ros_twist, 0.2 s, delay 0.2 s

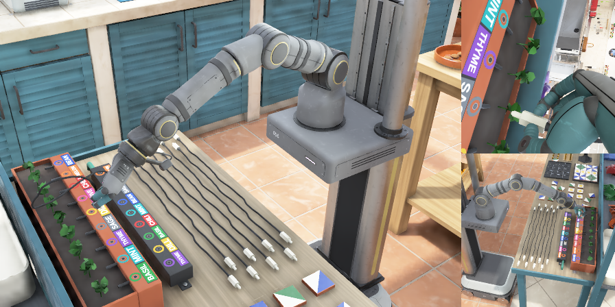R 745 85 153, 53 -46 -72, 66 75 1, 4, tips 14 25 91, 16 46 91, 6 38 53. Base. Camera 954 982 841, -44 -72 -54, -85 52 0

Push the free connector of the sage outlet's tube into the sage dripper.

twist: {linear: {x: -0.001, y: -0.003, z: -0.040}, angular: {x: 0.00, y: 0.00, z: 0.00}}
gripper: {position: 0.000}
thumb: {thumb_x: -0.005, thumb_y: -0.030, thumb_z: 0.010}
index: {index_x: -0.010, index_y: 0.020, index_z: 0.015}
middle: {middle_x: 0.000, middle_y: 0.000, middle_z: 0.000}
cmd_vel: {linear: {x: 0.000, y: 0.000}, angular: {z: 0.00}}
